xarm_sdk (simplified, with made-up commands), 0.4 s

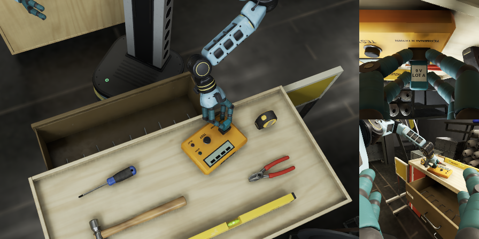R 371 -90 1115, -18 98 -7, 98 19 7, 112, tips 19 -66 131, 19 66 131, -19 66 131, -19 -66 131. L 391 555 884, 26 61 -75, -92 40 0, 16, tips 19 16 131, 19 -16 131, -19 -18 131, -19 18 132. Camera 1000 600 2083, -41 -13 -90, -44 90 7
right.set_servo_cartesian([370.6, -90.1, 1114.7, 134.9, -84.3, 145.8])
right.set_gripper_position(850)
right.move_thumb(18.6, -65.8, 131.2)
right.move_index(18.6, 65.7, 131.2)
right.move_middle(-18.6, 65.7, 131.2)
right.move_ring(-18.6, -65.7, 131.2)
left.set_servo_cartesian([390.6, 554.6, 884.5, 179.9, 41.6, -113.4])
left.set_gripper_position(120)
left.move_thumb(18.6, 15.9, 130.8)
left.move_index(18.6, -16.1, 131.1)
left.move_middle(-18.6, -18.1, 131.5)
left.move_ring(-18.6, 18.1, 131.5)

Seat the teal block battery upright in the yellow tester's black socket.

right.set_servo_cartesian([370.8, -89.6, 1114.8, 134.7, -84.3, 146.0])
left.set_servo_cartesian([390.7, 554.7, 883.8, 179.9, 41.5, -113.4])
left.set_gripper_position(294)
left.move_thumb(18.6, 29.9, 130.8)
left.move_index(18.6, -30.1, 131.1)
left.move_middle(-18.6, -7.0, 124.5)
left.move_ring(-18.6, 7.1, 124.5)
